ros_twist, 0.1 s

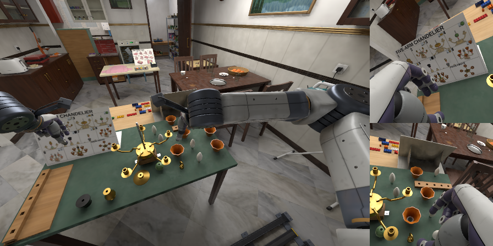R 468 19 1159, 7 31 -95, 99 -12 4, 29, tips 15 16 124, 15 77 125, 6 44 74, -10 40 66, -22 39 60. L 462 461 1135, 6 3 -100, -78 -62 -6, 34, tips 14 -23 124, 24 -71 125, 6 -71 125, -10 -40 66, -21 -39 60. Base. Head 0 40. Camera 135 0 1478, 77 0 -64, 0 -100 0

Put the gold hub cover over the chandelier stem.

right_twist: {linear: {x: -0.032, y: 0.152, z: -0.207}, angular: {x: 0.15, y: 0.01, z: 0.08}}
right_gripper: {position: 0.029}
right_thumb: {thumb_x: 0.000, thumb_y: 0.000, thumb_z: 0.000}
right_index: {index_x: 0.000, index_y: 0.000, index_z: 0.000}
right_middle: {middle_x: 0.000, middle_y: 0.000, middle_z: 0.000}
right_ring: {ring_x: 0.000, ring_y: 0.000, ring_z: 0.000}
right_little: {little_x: 0.000, little_y: 0.000, little_z: 0.000}
left_twist: {linear: {x: -0.036, y: 0.226, z: 0.115}, angular: {x: 0.07, y: -0.02, z: -0.33}}
left_gripper: {position: 0.033}
left_thumb: {thumb_x: 0.000, thumb_y: 0.000, thumb_z: 0.000}
left_index: {index_x: 0.000, index_y: 0.000, index_z: 0.000}
left_middle: {middle_x: 0.000, middle_y: 0.000, middle_z: 0.000}
left_ring: {ring_x: 0.000, ring_y: 0.000, ring_z: 0.000}
left_little: {little_x: 0.000, little_y: 0.000, little_z: 0.000}
cmd_vel: {linear: {x: 0.000, y: 0.000}, angular: {z: 0.00}}
head: {pan: 0.00, tilt: 0.00}
